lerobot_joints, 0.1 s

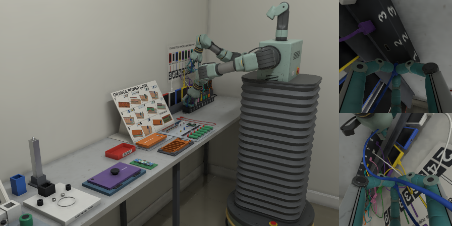R joints 72 13 -41 74 93 -139 88, 672 -135 278, 35 0 -94, 94 1 35, 7, tips 0 -10 132, 11 5 132, -12 5 132. L joints 74 -1 -99 61 73 -76 96, 647 -40 51, 47 1 -88, -88 1 -47, 10, tips 0 10 133, 12 -6 133, -14 -6 133. Torso joints 385. Base. Camera -471 1924 679, 52 -80 -29, -84 -54 0
{"right_j1.pos": 72.2, "right_j2.pos": 12.5, "right_j3.pos": -41.2, "right_j4.pos": 73.8, "right_j5.pos": 93.2, "right_j6.pos": -138.7, "right_j7.pos": 88.0, "right_grip.pos": 5, "right_thumb_x.pos": 0.0, "right_thumb_y.pos": -9.6, "right_thumb_z.pos": 132.0, "right_index_x.pos": 10.9, "right_index_y.pos": 5.0, "right_index_z.pos": 132.2, "right_middle_x.pos": -12.1, "right_middle_y.pos": 5.5, "right_middle_z.pos": 132.3, "left_j1.pos": 73.8, "left_j2.pos": -0.5, "left_j3.pos": -99.4, "left_j4.pos": 60.8, "left_j5.pos": 72.8, "left_j6.pos": -76.4, "left_j7.pos": 95.6, "left_grip.pos": 7, "left_thumb_x.pos": 0.0, "left_thumb_y.pos": 9.6, "left_thumb_z.pos": 132.6, "left_index_x.pos": 12.4, "left_index_y.pos": -5.7, "left_index_z.pos": 133.4, "left_middle_x.pos": -13.8, "left_middle_y.pos": -6.1, "left_middle_z.pos": 133.2, "t1.pos": 384.8, "forward.pos": 0.0, "left.pos": 0.0, "turn_left.pos": 0.0}

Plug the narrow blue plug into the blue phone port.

{"right_j1.pos": 72.2, "right_j2.pos": 12.4, "right_j3.pos": -41.1, "right_j4.pos": 73.6, "right_j5.pos": 93.1, "right_j6.pos": -138.6, "right_j7.pos": 87.9, "right_grip.pos": 5, "right_thumb_x.pos": 0.0, "right_thumb_y.pos": 6.5, "right_thumb_z.pos": 118.0, "right_index_x.pos": -13.0, "right_index_y.pos": -7.0, "right_index_z.pos": 110.1, "right_middle_x.pos": 11.8, "right_middle_y.pos": -6.8, "right_middle_z.pos": 110.8, "left_j1.pos": 73.1, "left_j2.pos": -0.7, "left_j3.pos": -99.6, "left_j4.pos": 60.1, "left_j5.pos": 72.5, "left_j6.pos": -75.7, "left_j7.pos": 95.1, "left_grip.pos": 5, "left_thumb_x.pos": 0.0, "left_thumb_y.pos": -6.9, "left_thumb_z.pos": 118.0, "left_index_x.pos": -13.6, "left_index_y.pos": 7.6, "left_index_z.pos": 109.9, "left_middle_x.pos": 12.2, "left_middle_y.pos": 7.1, "left_middle_z.pos": 110.6, "t1.pos": 384.6, "forward.pos": -0.1, "left.pos": 0.2, "turn_left.pos": 0.0}
